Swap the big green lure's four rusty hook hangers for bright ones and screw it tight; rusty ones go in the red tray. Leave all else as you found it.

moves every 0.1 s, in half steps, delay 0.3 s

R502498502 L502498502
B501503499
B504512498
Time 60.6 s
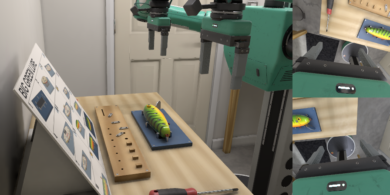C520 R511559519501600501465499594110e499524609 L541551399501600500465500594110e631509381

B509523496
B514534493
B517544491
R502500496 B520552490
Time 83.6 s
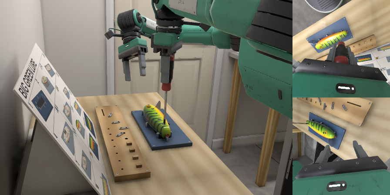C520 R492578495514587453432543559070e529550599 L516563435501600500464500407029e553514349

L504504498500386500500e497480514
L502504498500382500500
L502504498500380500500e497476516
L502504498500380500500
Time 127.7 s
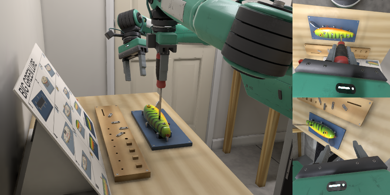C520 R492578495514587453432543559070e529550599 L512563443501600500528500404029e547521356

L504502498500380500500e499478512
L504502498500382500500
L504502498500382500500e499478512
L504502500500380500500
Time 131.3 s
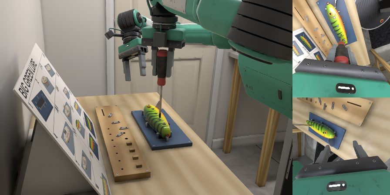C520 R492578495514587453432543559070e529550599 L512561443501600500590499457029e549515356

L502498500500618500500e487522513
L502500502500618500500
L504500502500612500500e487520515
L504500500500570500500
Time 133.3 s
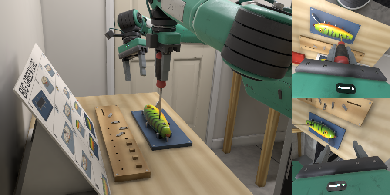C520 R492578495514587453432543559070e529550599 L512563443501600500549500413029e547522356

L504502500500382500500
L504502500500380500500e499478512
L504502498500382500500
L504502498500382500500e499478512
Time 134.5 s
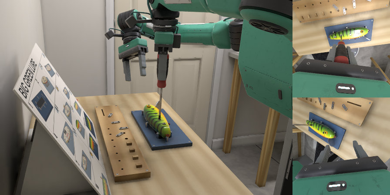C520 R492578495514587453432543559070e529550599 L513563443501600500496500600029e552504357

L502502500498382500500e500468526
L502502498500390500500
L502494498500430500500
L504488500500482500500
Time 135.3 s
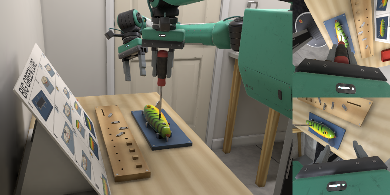C520 R492578495514587453432543559070e529550599 L513562443501600500403501523029e556492360

L504500498500618500500
L504500498500618500500
L504500498500618500500e478538506
L504500498500618500500
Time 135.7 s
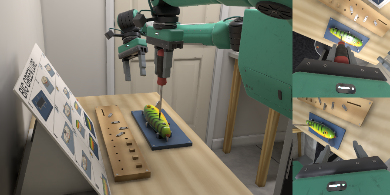C520 R492578495514587453432543559070e529550599 L513561443501600500457500590029e554499358

L502498498500618500500e481534508
L502500496500618500500
L502500496500618500500e483530509
L502500498500620500500
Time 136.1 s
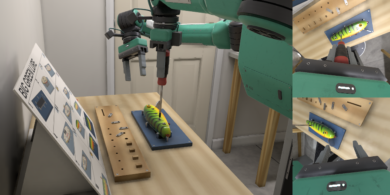C520 R492578495514587453432543559070e529550599 L513561443501600500544500590029e551506356

L502500498500620502500
L502500500500618500500e483528513
L502500498500618500500
L502500500500618500500
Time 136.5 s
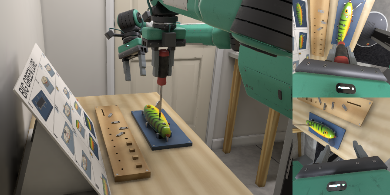C520 R492578495514587453432543559070e529550599 L513561442501600500594499533029e549512356

L502500500500618502500e485526513
L502500500500620502500
L502498500500620500500e485520517
L502500502500618500500
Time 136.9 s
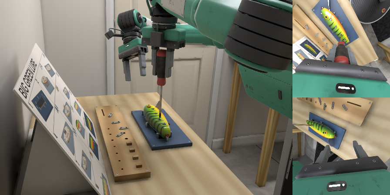C520 R492578495514587453432543559070e529550599 L512561442501600500579499439029e548519356

L502498502500618500500e491510511
L504500500500610500500e497490508
L504500498500570500500
hold
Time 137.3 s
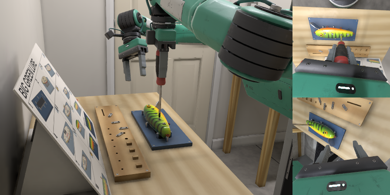C520 R492578495514587453432543559070e529550599 L512561443501600499502499400029e546523357

hold
hold
L504502500
L504506500
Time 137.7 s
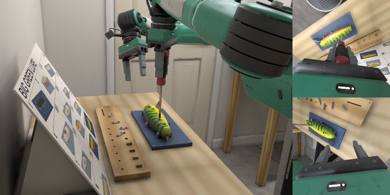C520 R492578495514587453432543559070e529550599 L512561443501600499461500408029e546521357

L504510498
L504510498502494500500
L504506498500452500500e497492508
L504502498500406500500
L504502498500386500500
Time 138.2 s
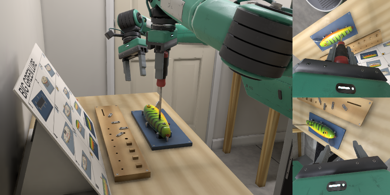C520 R492578495514587453432543559070e529550599 L512562443501600499461500408029e546522357

L504502498500382500500e497482512
L504502498500382500500
L504502498500382500500e499478512
L504502498500380500500
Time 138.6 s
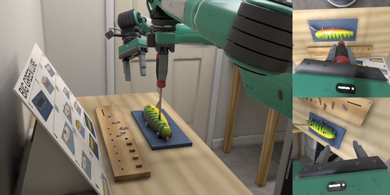C520 R492578495514587453432543559070e529550599 L512563443501600500517500401029e547519356

L504502498500380500500e499478512
L504502498500382500500
L504502498500382500500e499476514
L504502498500382500500
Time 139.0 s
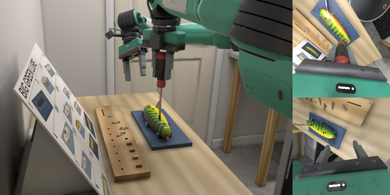C520 R492578495514587453432543559070e529550599 L512563443501600500588499452029e549514356

L504502500500380500500e499474518
L504502500500380500500
L504502500500382500500e500474520
L502502498500382500500
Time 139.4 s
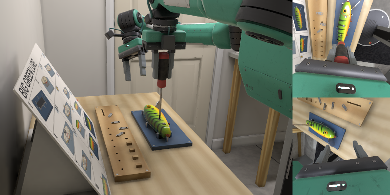C520 R492578495514587453432543559070e529550599 L513563443501600500593499537029e551508356

L502502498500382500500e500470522
L502502498500382500500
L504502500498382500500e502468526
L504502500498382500500
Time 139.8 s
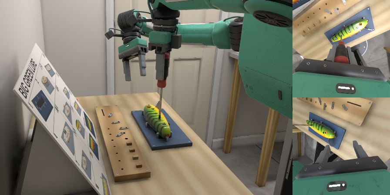C520 R492578495514587453432543559070e529550599 L513563443501600500529500596029e553501357

L502502498498382500500e502466530
L502502498500380500500
L504502498498388500500e505466532
L504494498498432500500
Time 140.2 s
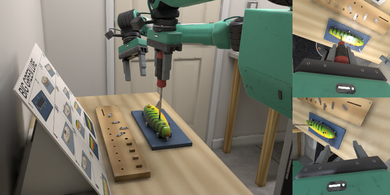C520 R492578495514587453432543559070e529550599 L513563443501600500453501588029e556493360

L504488500498484500500
L504488500500546500500
L504494500500594500500e474536496
L504500496500614500500
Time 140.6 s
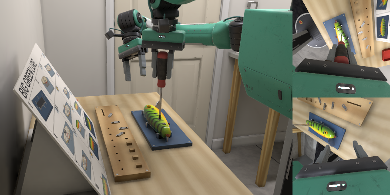C520 R492578495514587453432543559070e529550599 L513562443501600500403501523029e559485363

L504500498500618500500e474544496
L504500498500618500500
L504498498500618500500e476542500
L504500498500618500500
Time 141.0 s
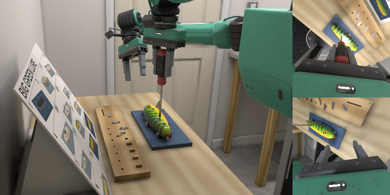C520 R492578495514587453432543559070e529550599 L513561443501600499430501571029e557491361

L504500496500618500500e476542502
L504500496500620500500
L502500498500620500500e479536508
L502500498500618500500
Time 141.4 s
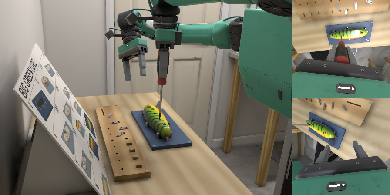C520 R492578495514587453432543559070e529550599 L513561443501600500511500599029e554499358

L502498498500618500500e481534508
L502500498500618500500
L502500498500618500500e481532512
L502500500500618500500
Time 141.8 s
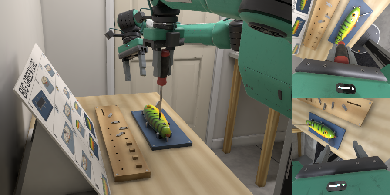C520 R492578495514587453432543559070e529550599 L513561442501600500585499553029e551506356

L502500500500618502500e485530509
L502500500500620500500
L502498500500620500500e483530513
L502500500500618500500
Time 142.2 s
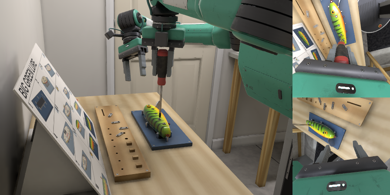C520 R492578495514587453432543559070e529550600 L512561442501600499595499468029e549513356

L502500500500618500500e485522515
L502500500500618500500
L504500502502610500500
L504500500502568500500
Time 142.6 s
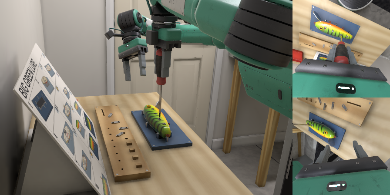C520 R492578495514587453432543559070e529550599 L512561443501600499534499406029e547518356

L502498498500526500500
hold
L504500500
hold
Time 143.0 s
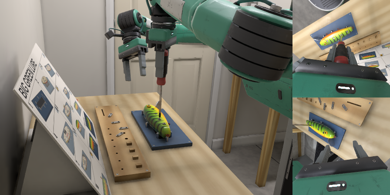C520 R492578495514587453432543559070e529550599 L512561443501600500462500407029e546523357

hold
L504504498e495500508
L504510498e495502508
L504510498
L504508500500492502500
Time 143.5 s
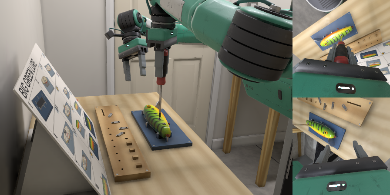C520 R492578495514587453432543559070e529550599 L512561443501600500460500408029e546523357

L504506498500452500500
L504504498500408500500
L504504498500384500500e499482508
L504504498500380500500
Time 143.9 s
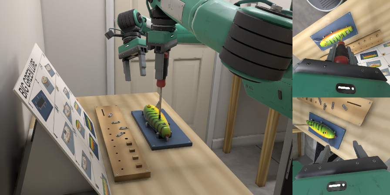C520 R492578495514587453432543559070e529550599 L512562443501600500463500407029e546523356

L504504498500380500500
L504504498500380500500e497480514
L504504498500380500500
L504504498500380500500e499478512
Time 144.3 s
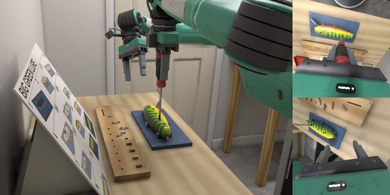C520 R492578495514587453432543559070e529550599 L512563443501600500538500408029e548519356

L504504498500382500500
L504504498500382500500e499476514
L504504498500380500500
L504504500500380500500
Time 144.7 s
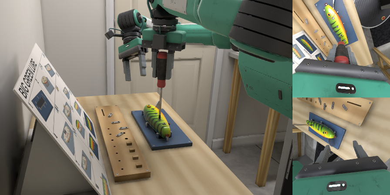C520 R492578495514587453432543559070e529550599 L513563443501600500596499472029e549514356

L504504500500380500500e499476516
L504504498500380500500
L504504498500380500500e501472518
L502504498500380500500
